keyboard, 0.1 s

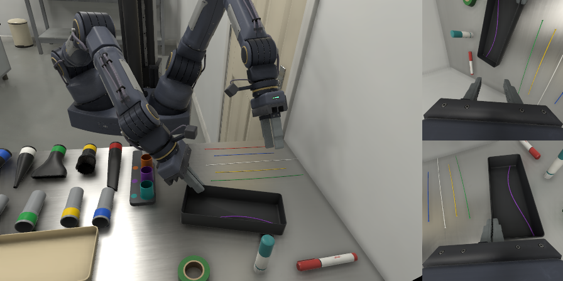R 3 493 523, 63 78 -5, -8 0 -100, 2. L 181 377 566, 23 83 -51, -14 55 82, 50. Camera 528, 4 56 83, 100 -7 0

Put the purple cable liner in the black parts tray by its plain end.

R> d1 w1 q1 x2
